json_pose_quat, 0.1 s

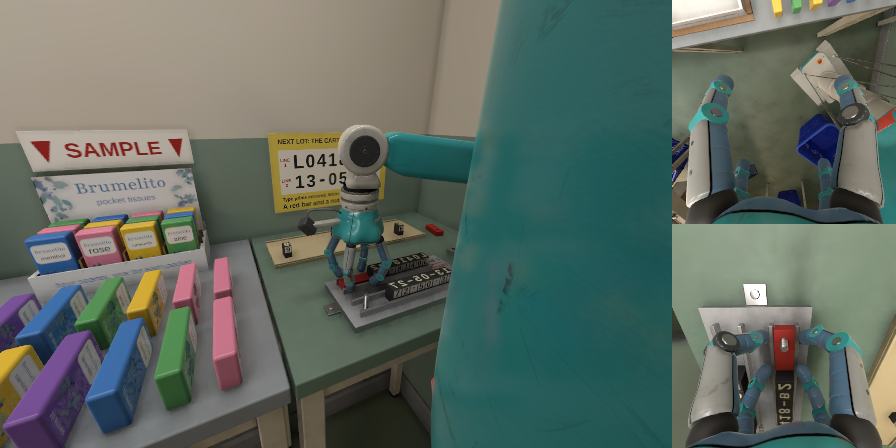R 284 -428 34, 0 1 -100, 15 -99 0, 46, tips 0 -31 123, 31 0 123, 0 29 122, -30 0 123. L 378 179 345, 0 0 -100, 0 -100 0, 126, tips 0 73 123, 73 0 123, 0 -73 123, -73 0 123. Base. Head -60 22. Camera 123 -80 284, 47 -80 -37, -86 -50 0
{"right": {"position": [0.284, -0.428, 0.034], "rotation": [0.002, -0.997, -0.076, -0.001], "gripper": 0.046, "thumb": [0.000, -0.031, 0.123], "index": [0.031, 0.000, 0.123], "middle": [0.000, 0.029, 0.122], "ring": [-0.030, 0.000, 0.123]}, "left": {"position": [0.378, 0.179, 0.345], "rotation": [0.000, 1.000, 0.000, -0.001], "gripper": 0.126, "thumb": [0.000, 0.073, 0.123], "index": [0.073, 0.000, 0.123], "middle": [0.000, -0.073, 0.123], "ring": [-0.073, 0.000, 0.123]}, "base": [0.000, 0.000, 0.000], "head": [-1.041, 0.381]}

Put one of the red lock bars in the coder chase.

{"right": {"gripper": 0.052, "index": [0.031, 0.000, 0.124], "middle": [0.000, 0.035, 0.123], "ring": [-0.032, 0.000, 0.123]}}
